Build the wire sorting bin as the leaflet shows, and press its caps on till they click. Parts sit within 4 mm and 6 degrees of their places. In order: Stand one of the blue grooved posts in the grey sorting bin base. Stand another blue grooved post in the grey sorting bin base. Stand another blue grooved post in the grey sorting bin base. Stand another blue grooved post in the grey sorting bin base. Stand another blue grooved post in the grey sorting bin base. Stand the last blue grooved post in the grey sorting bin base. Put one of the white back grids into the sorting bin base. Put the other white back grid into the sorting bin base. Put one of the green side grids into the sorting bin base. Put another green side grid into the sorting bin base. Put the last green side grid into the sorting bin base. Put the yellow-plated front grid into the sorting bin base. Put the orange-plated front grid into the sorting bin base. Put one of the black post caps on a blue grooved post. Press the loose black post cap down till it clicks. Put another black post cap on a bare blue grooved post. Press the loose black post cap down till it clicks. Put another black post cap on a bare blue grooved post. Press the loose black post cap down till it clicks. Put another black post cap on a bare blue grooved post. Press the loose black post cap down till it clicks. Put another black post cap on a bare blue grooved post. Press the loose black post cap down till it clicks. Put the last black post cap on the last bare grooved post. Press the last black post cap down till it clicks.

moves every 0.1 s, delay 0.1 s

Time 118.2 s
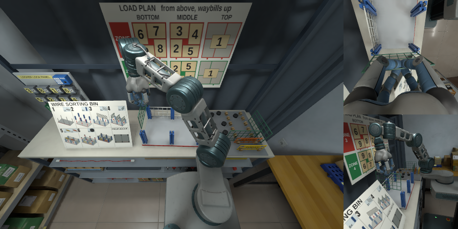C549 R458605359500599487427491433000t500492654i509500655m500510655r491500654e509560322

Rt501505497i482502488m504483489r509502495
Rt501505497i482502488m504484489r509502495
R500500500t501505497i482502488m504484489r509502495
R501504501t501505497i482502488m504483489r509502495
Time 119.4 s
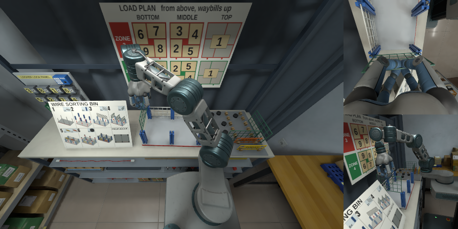C549 R459611359500599487427491433000t500492655i509500655m500510655r491500654e509561322

R500503500t501504498i482502488m504483489r508502496
R500502500t501504497i482502488m504483489r508502495
Rt501504497i482502488m504482489r508502495
Rt501505497i482502488m504482488r508502495
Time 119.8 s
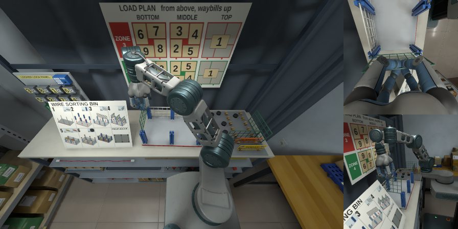C549 R459612359500599487427491433000t500492655i509500655m500510655r491500655e509562322

Rt501505498i482502488m504482489r508502496
Rt501505498i482502488m505483489r508502496
Rt501505498i482502488m505483489r508502496
Rt501505497i482502487m505483489r508502495
Rt501505497i482502487m505483489r508502495
R500501500t501505497i482502488m505483489r508502495
R498509502t501504498i482502489m505483489r508502496
R495519504t501504498i482502489m505483489r508502496
R495531505t501504498i482502488m505483489r508502496
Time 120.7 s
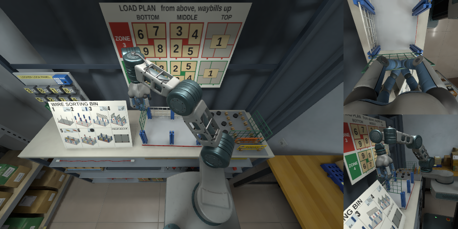C549 R458615360500599487427491433000t500492655i509500655m500510655r491500654e508565323

R498539503t501505497i481502487m505483489r508502496
R500543501t501505498i482502488m505483489r508502496
R500542500t501505498i482502488m505483489r508502496
R500534500t501505498i482502488m505483489r508502496
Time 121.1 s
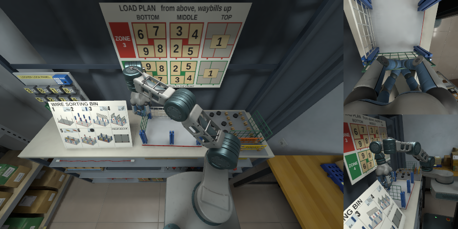C549 R457629361500599487427491433000t500492655i509500655m500510655r490500654e505576324

R500522500t501505497i482502488m505483489r508502496
R500510499t501505497i482502488m505483489r508502496
R500503500t501505497i482502488m505483489r508502496
Rt501505497i482502488m505483489r508502496
